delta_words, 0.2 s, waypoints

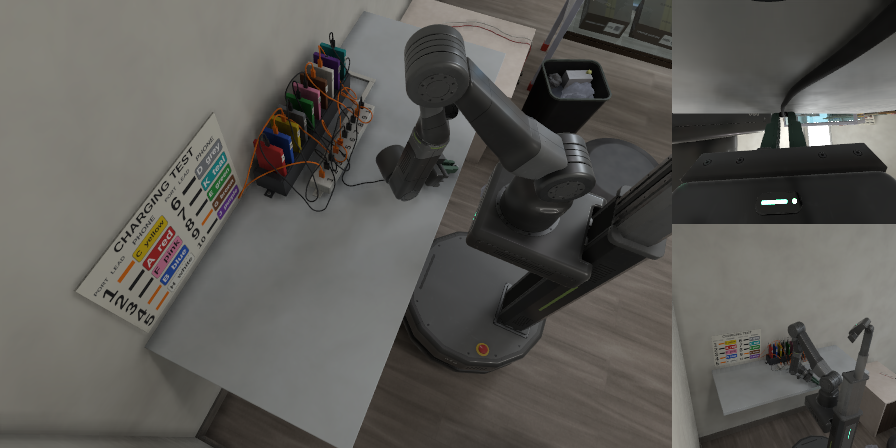R 326 975 682, 81 50 31, -36 0 93, 11. Base. Camera 991, 0 89 46, 100 0 0

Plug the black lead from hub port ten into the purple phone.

R left 15 up 41 away 4 tipaway 0 close 11 B500500500
